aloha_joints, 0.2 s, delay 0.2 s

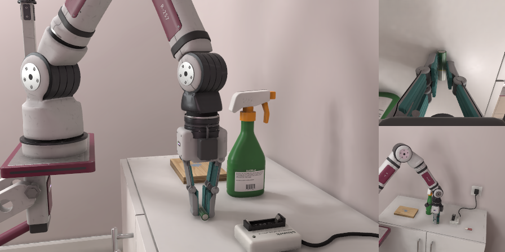R joints 44 36 -11 112 12 33 27, 598 -384 21, 0 -1 -100, -100 0 0, 13. Torso joints 345. Camera 409 -1038 303, 24 95 -19, 97 -24 0
[0.773, 0.629, -0.193, 1.952, 0.208, 0.572, 0.465, 0.11, 0.345]

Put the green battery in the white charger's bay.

[0.773, 0.614, -0.194, 1.948, 0.199, 0.592, 0.454, 0.00, 0.345]
